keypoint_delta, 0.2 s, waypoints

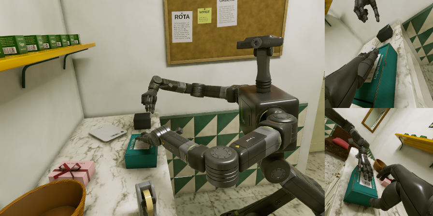R -95 419 1138, -12 87 -49, -22 -50 -84, 60, tips 15 10 125, 23 84 125, 7 84 125, -10 40 66, -21 40 59. L -88 553 924, -14 96 26, 44 29 -85, 29, tips 56 -104 74, 27 -143 98, 4 -152 100, -18 -143 100, -40 -122 85. Base. Camera 608, -2 34 94, 100 7 0

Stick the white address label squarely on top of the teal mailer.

R504497508502508513495493487t500492500i500508500m500507500r500500500l500500499 L510466471505502490496502495t500500500i500498498m500498500r500496496l500500499 B500500500
